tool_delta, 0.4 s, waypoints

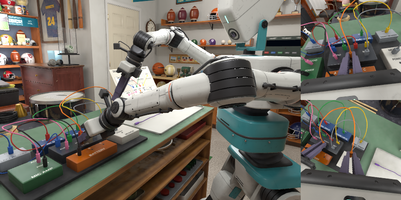R -142 190 824, -44 89 13, 28 0 96, 10. L -242 310 682, -66 58 49, 59 0 80, 10. Base. Camera 380, 0 23 97, 100 -1 0

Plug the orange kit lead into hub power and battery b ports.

R499500500500500500490 L502500499501499500517
